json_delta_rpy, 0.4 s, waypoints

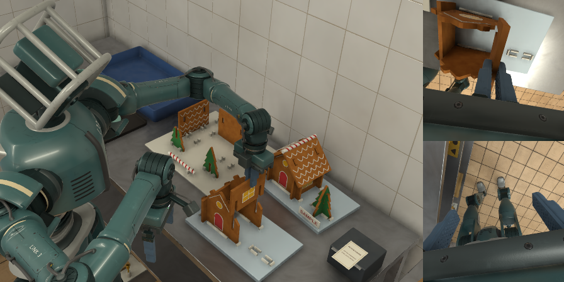R 336 -108 1170, 0 0 -100, 0 -100 0, 110. L 485 240 1080, 0 -1 -100, 85 -53 0, 8. Base. Camera 634 -852 2061, -19 77 -61, 97 26 2

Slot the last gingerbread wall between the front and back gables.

{"right": {"position": {"x": -0.1, "y": 0.0, "z": 0.0}}, "left": {"position": {"x": -2.0, "y": -0.5, "z": -53.6}, "rotation": {"roll": 0.5, "pitch": 0.0, "yaw": 0.5}}, "base": {"forward": 0.1, "left": 0.0, "turn_left": 0.0}}
